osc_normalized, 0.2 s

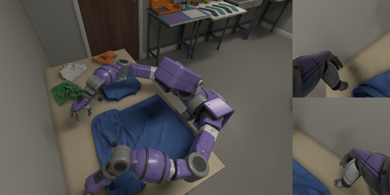R 690 -182 930, 4 0 -100, 100 0 4, 48, tips 15 15 124, 21 78 125, 4 78 126, -13 79 122. L 725 208 932, 4 0 -100, -100 4 -4, 48, tips 15 -15 124, 21 -78 125, 4 -78 125, -13 -78 122. Base. Camera 664 480 1697, -34 -60 -73, -88 48 2

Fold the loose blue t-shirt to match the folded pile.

[-0.111, 0.069, -0.037, 0.000, 0.000, 0.000, 0.00, 0.000, 0.000, 0.000, 0.000, 0.000, 0.000, 0.000, 0.000, 0.000, 0.000, 0.000, 0.000, -0.061, -0.022, -0.032, 0.001, -0.001, -0.115, 0.00, 0.000, 0.000, 0.000, 0.000, 0.000, 0.000, 0.000, 0.000, 0.000, 0.000, 0.000, 0.000, 0.000, 0.000, 0.000]
